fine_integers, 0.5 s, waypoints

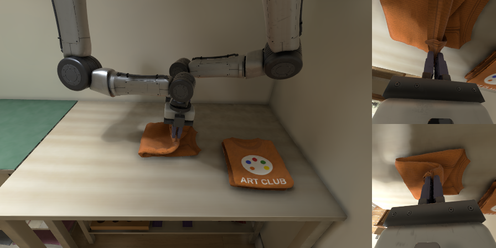R 196 13 889, -5 9 -99, 52 -85 -11, 4. L 71 -63 889, -5 10 -99, 52 -84 -11, 7. Base. Camera -397 -343 1308, 73 38 -57, 48 -88 3
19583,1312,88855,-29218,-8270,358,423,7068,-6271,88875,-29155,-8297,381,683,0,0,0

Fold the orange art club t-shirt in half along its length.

21668,-389,86716,-28556,-8083,705,600,9210,-8111,86717,-28518,-8105,730,0,0,-3,0
